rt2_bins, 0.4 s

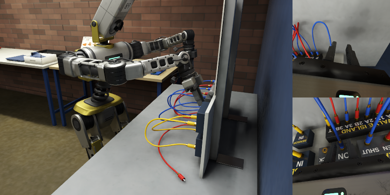R 570 88 178, 46 14 -88, -28 96 0, 28. L 312 430 207, 14 0 -99, -1 100 -1, 29. Base. Camera 993 -767 569, -61 70 -37, 76 65 -1

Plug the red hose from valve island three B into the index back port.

0 119 125 142 128 128 128 190 128 128 128 128 128 128 189 128 128 128
